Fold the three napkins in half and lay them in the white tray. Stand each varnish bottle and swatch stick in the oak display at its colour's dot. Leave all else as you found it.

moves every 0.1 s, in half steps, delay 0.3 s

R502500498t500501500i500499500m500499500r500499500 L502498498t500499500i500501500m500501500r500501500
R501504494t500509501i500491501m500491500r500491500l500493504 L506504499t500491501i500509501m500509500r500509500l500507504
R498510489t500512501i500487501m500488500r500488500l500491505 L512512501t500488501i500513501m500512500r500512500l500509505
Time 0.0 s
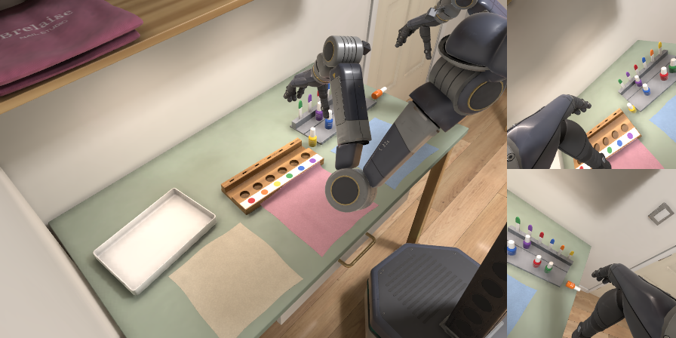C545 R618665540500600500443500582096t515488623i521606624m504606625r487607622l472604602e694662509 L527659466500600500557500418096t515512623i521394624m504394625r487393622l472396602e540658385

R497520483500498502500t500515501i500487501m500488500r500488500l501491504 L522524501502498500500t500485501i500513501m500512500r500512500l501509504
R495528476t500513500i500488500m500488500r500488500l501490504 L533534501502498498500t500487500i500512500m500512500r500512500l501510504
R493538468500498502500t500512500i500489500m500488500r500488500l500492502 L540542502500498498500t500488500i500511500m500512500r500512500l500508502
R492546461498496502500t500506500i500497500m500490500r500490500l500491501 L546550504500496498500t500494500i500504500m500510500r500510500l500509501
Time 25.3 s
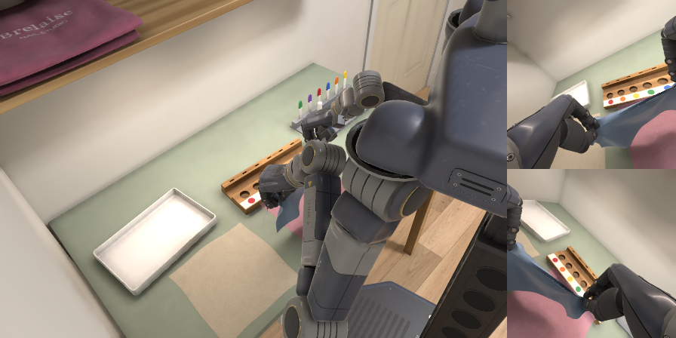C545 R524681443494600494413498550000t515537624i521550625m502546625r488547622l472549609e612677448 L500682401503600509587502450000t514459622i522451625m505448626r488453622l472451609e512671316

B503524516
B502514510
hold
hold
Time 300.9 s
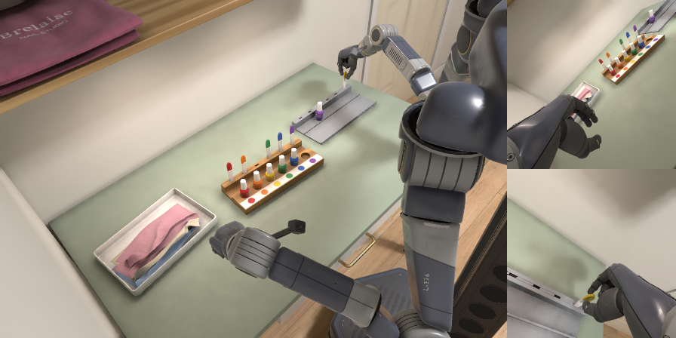C545 R571701569494600507440491580003t515534625i515562626m507544574r490541566l479539560e620673477 L478685365496600507547509412021t515472624i523435625m506435625r490460566l479461559e554664306

Rt500504498i500495498
Rt501511495i502487495m500500498r500500498l500500498
Rt502519492i503481492m500500497r500500497
Rt503522491i504480491m500500497r500500497l501500497
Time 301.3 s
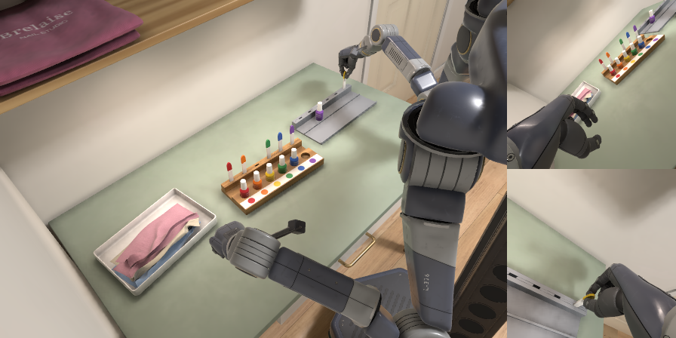C545 R571701569494600507440491580000t515539625i516556626m507544574r490541566l479539560e620673477 L478685365496600507547509412021t515472624i523435625m506435625r490460566l479461559e554664306

Rm500500497r500500497
Ri504480491m500500497r500500497l501500498
Rm500500497r500500497l500500498
Rm500500497r500500497l500500498
R502494498
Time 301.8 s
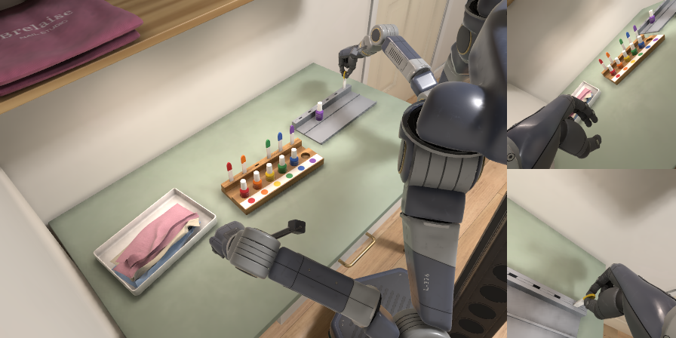C545 R571701569494600507440491580000t515540624i516554625m507544570r490541562l479539557e620673477 L478685365496600507547509412021t515472624i523435625m506435625r490460566l479461559e554664306

R502486498m500500497r500501497l500501498
R502476498
R502468498
R498462498m500501498r500501499l500501498
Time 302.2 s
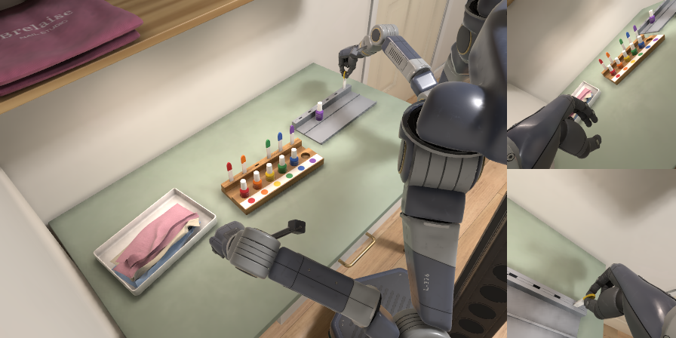C545 R571700569494600507440491580000t515540624i516554625m507544567r490540559l479539554e620673477 L478685365496600507547509412021t515472624i523435625m506435625r490460566l479461559e554664306

R491456492
R478462479
R459478463498502500500r499501499e495504493
R447492450
